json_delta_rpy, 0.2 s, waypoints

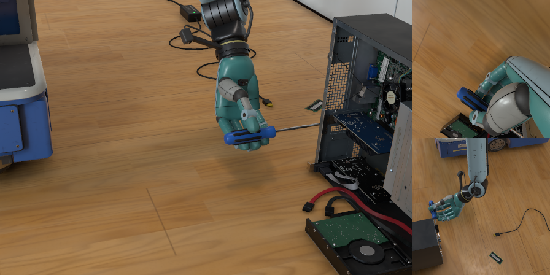R 444 613 91, 98 4 -21, -20 -8 -98, 18, tips 18 38 148, 25 75 149, 4 74 149, -15 71 145, -33 70 130. Camera 1283 236 573, -83 29 -47, 32 95 3

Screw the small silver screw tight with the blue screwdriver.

{"arm": {"position": {"x": 0.3, "y": 0.6, "z": 0.2}, "rotation": {"roll": 0.2, "pitch": 0.0, "yaw": 0.0}, "grip": 0.03, "thumb": {"thumb_x": -1.6, "thumb_y": 13.3, "thumb_z": -4.0}, "index": {"index_x": -0.4, "index_y": -7.7, "index_z": -2.1}, "middle": {"middle_x": 0.6, "middle_y": -4.1, "middle_z": -1.7}, "ring": {"ring_x": 0.3, "ring_y": -2.6, "ring_z": -0.9}, "little": {"little_x": 0.1, "little_y": 0.0, "little_z": 0.0}}}
